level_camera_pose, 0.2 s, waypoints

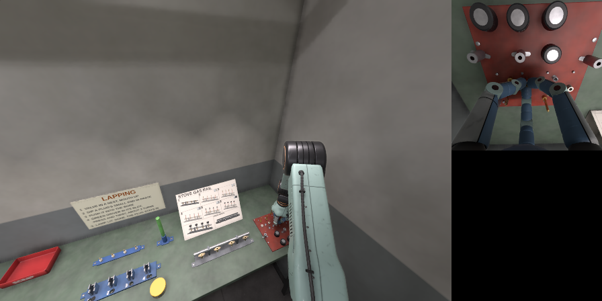R 294 768 545, 0 100 0, -98 0 18, 1, tips 0 -9 146, 8 5 146, -6 3 146. Base. Camera 800, 0 49 87, 100 0 0
R573692386500600500402500518001t500500500i500500500m500500500 B500500500

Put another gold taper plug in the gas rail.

R573690386500600500402500518000t500508496i491495494m509496495 B499500500
